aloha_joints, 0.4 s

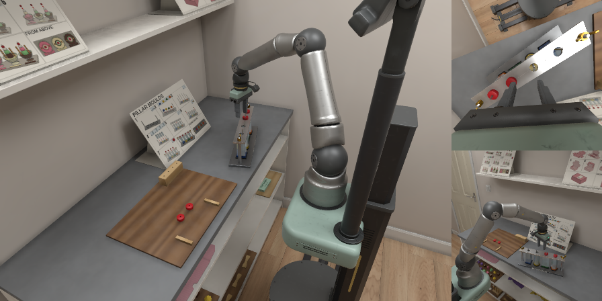R joints 55 28 29 96 -15 60 -6, 480 -283 1011, 0 0 -100, 25 97 0, 45. Torso joints 508. Camera -29 874 1671, 38 -73 -57, -90 -43 -5
[0.953, 0.480, 0.511, 1.676, -0.266, 1.050, -0.107, 0.41, 0.508]

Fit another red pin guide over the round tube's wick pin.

[0.869, 0.376, 0.587, 1.831, -0.240, 1.005, 0.020, 0.41, 0.508]
